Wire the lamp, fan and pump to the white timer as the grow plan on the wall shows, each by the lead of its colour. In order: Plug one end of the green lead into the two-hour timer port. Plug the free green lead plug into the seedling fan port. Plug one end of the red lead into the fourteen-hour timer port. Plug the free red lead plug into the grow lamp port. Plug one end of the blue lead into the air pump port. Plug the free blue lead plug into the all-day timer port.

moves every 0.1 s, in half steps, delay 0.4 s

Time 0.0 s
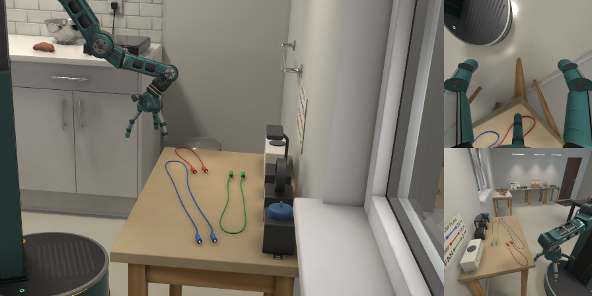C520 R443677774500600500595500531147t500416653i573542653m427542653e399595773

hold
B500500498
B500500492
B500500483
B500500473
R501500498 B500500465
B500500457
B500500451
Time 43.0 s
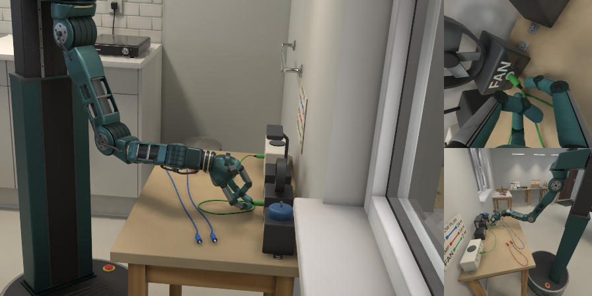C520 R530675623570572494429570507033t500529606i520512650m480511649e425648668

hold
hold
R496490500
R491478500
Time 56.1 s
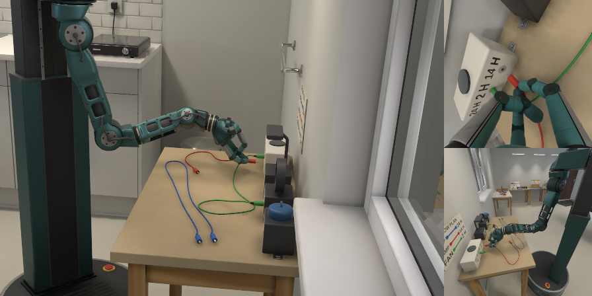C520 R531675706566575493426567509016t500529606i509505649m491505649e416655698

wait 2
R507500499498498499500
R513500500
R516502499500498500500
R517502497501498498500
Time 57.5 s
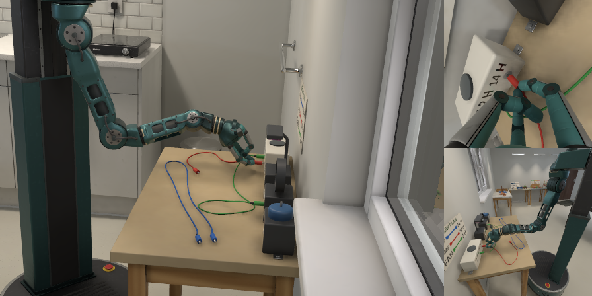C520 R537675705567574494426567507016t500529606i509505649m491505649e421654699

R509498500
R513498500
R516496499
R519496498
R521498499
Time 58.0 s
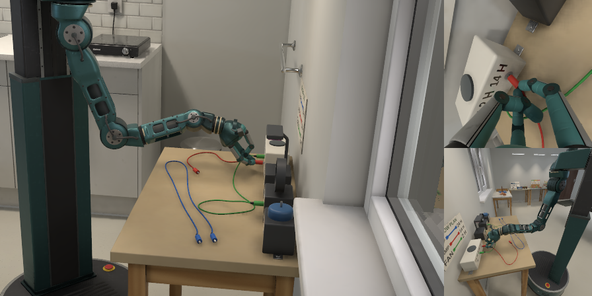C520 R537675705567574494426567507016t500529606i509505649m491505649e421654699

R519498498
hold
hold
R509496500
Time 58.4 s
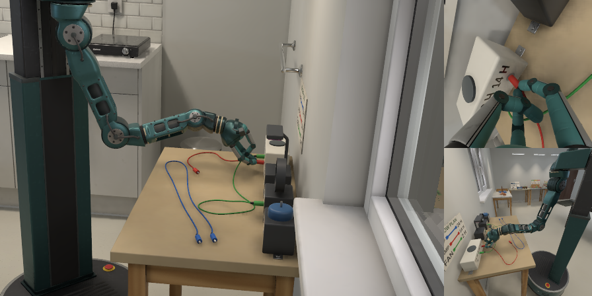C520 R538675705566574494426567507016t500529606i509505649m491505649e423653699

R503498499
R497500501
R493500501
hold
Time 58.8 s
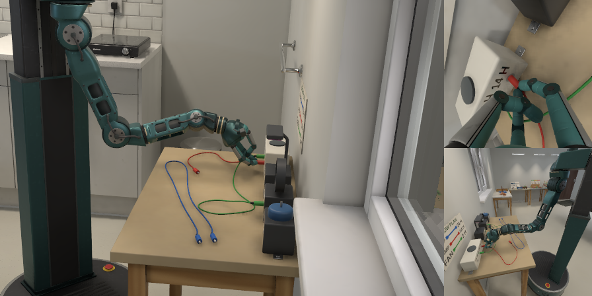C520 R538675705566575494426567507016t500529606i509505649m491505649e423653699

hold
Ri504502499m496502499
Ri511506498m489506498
hold
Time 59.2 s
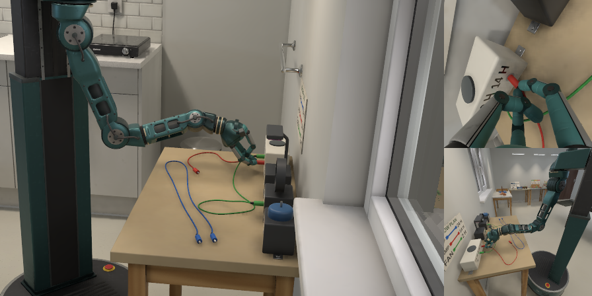C520 R538675705567574494427568507016t500529606i508505649m491505649e422654699

Ri511506498m489506498
Ri505503503m495503503
Ri500500504m500500504
Rt500500499i496498504m504498504
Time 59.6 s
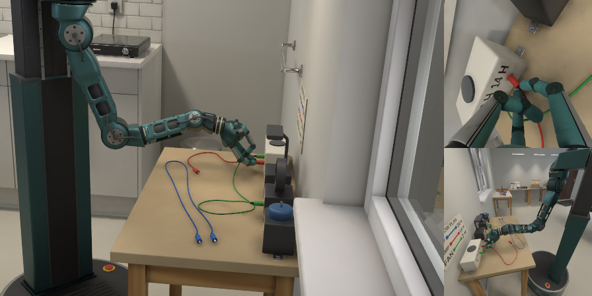C520 R538675705567574494427568507026t500529606i515509647m484509647e421654699

Ri497498503m504498503
hold
Rt500500501
hold
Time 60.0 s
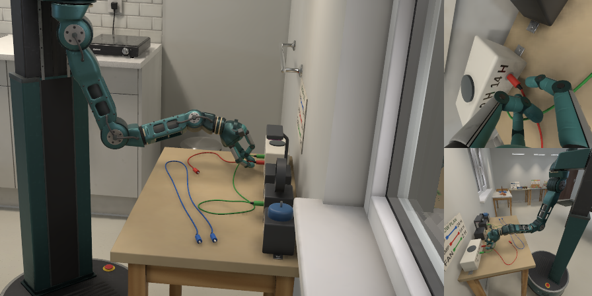C520 R537675705567574494427567507032t500529606i519511651m481511651e421654699

hold
R496490500500502500500
R490478502500506500500
R480464504500514500500
R467458504499520502500
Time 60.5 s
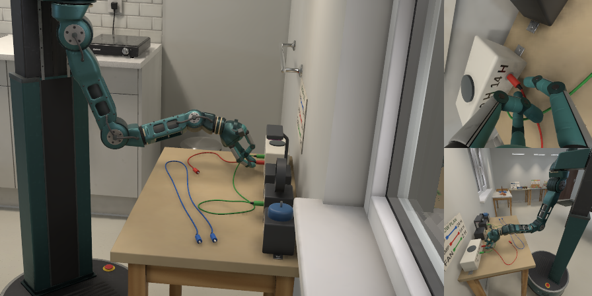C520 R537675705567574494427568507029t500529606i518510652m483510653e421654699

R447468508499528502500
R431482509500534500500
R420492510500538500500
R415500510500540500500
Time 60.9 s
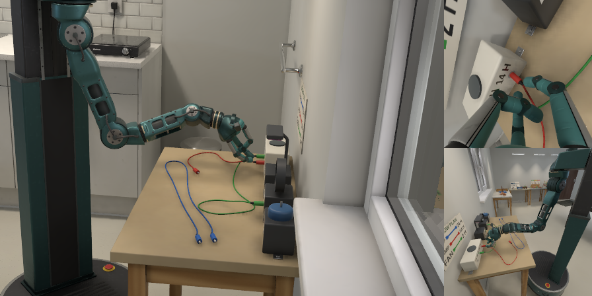C520 R533668706566574488427567514029t500529606i518510652m483510653e420654700

R413506511499540502500
R413506511499540502500
R413508509499540502500
R415508510499540502500
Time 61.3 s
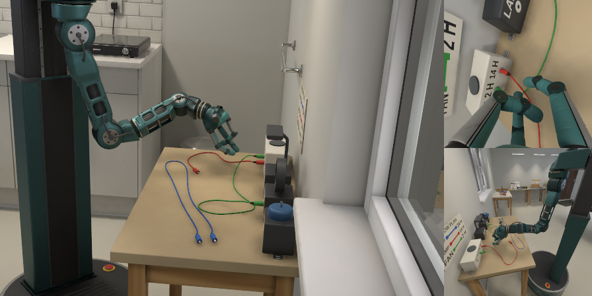C520 R517666707561574471434567533029t500529607i518510652m483510653e413656703

R418510509499538502500
R424512510501538503500
R441520507501534503500
R462526506499528502500
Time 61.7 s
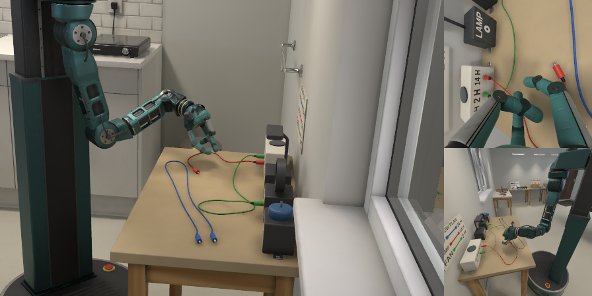C520 R498667709550574455446567550029t500529606i518510652m483510653e409656706

R481528502499518502500
R496526500501510503500
R501516498501506503500
hold
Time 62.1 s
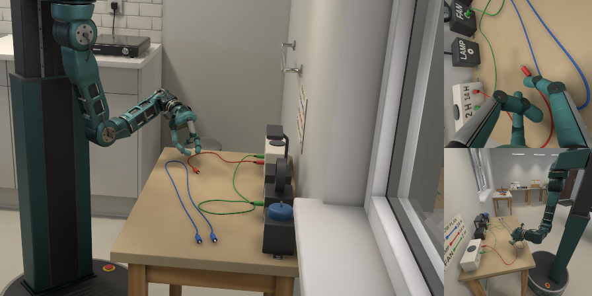C520 R484671710538574444460567562029t500529606i518510652m483510653e409656709

R502500501500500500500
hold
hold
hold
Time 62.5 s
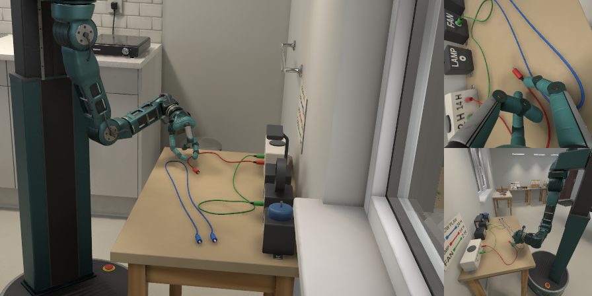C520 R484674710534574442462567564029t500529606i518510652m483510653e410655710

R503506495
R505512489500498500500
R510522480500496500500
R513528477500494500500
R511530481
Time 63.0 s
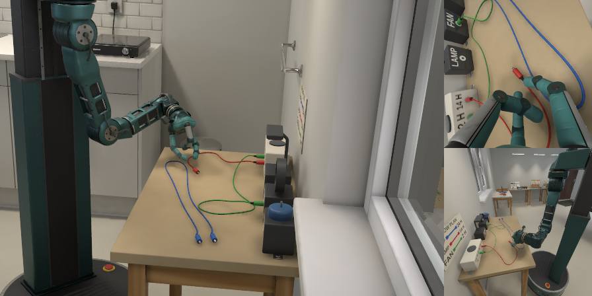C520 R484675710534574442462567564029t500529606i518510652m483510653e410655710

R506528487
R503522493
R502516496
R502514496
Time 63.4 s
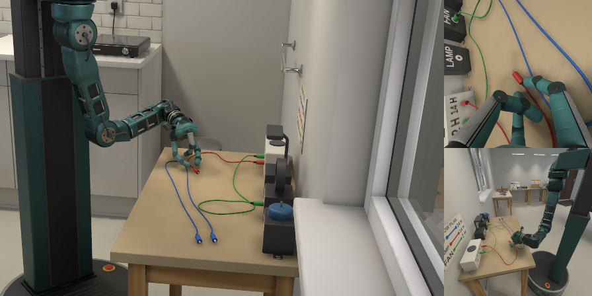C520 R487680705536574443460567563029t500529607i518510652m483510653e409656707

Ri501501502m497502501
Ri503502503m495503502
Ri504503504m493504503
Ri491495501m507496502
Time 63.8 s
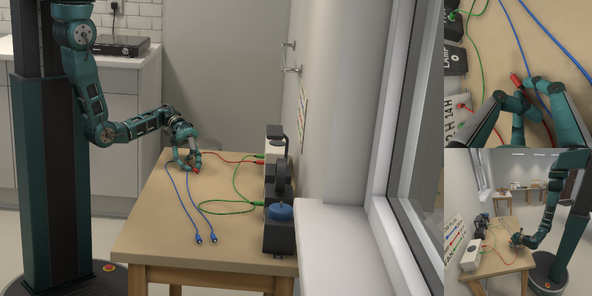C520 R487682705536574443461567563027t500529606i516509651m485509652e409656706

Ri479488486m518489491
hold
Ri486493488m509496494
Ri487494491m507498496
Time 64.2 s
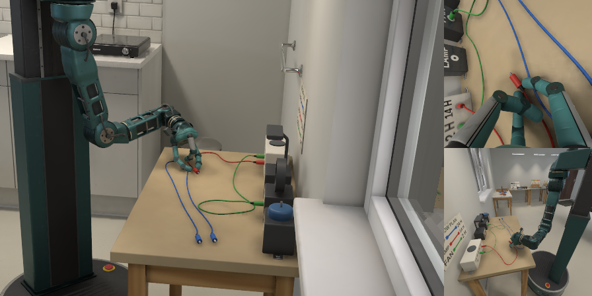C520 R487682705536574443460567563025t500529606i514508652m485509652e409656706

Rm506498497
Rm506498497
Rt500500499i489493492m506498497
Rm506498498
